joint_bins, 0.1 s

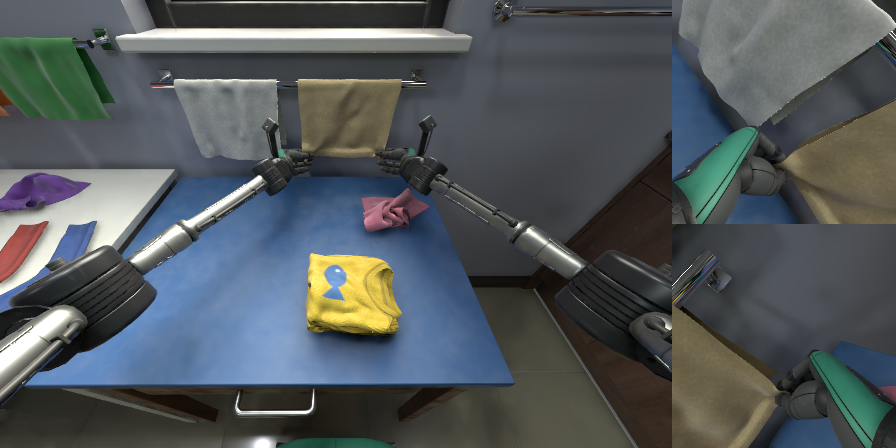R joints 72 28 -63 64 12 -28 146, 810 -130 869, 67 70 -25, 66 -71 -25, 0, tips 15 43 124, 22 50 126, 5 48 126, -12 47 122, -28 49 110. L joints 72 19 -62 57 7 -28 147, 819 77 862, 66 -71 -24, -67 -70 24, 0, tips 12 -45 123, 22 -49 125, 1 -51 127, -12 -47 122, -28 -49 109. Torso joints 174. Base. Head 0 33. Camera 182 0 1219, 70 0 -71, 0 -100 0

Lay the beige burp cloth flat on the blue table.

127 133 127 137 134 121 126 0 128 128 128 128 128 128 128 128 128 128 128 128 128 128 128 126 133 128 141 133 119 126 0 128 128 128 128 128 128 128 128 128 128 128 128 128 128 128 128 128 128 128 128 128
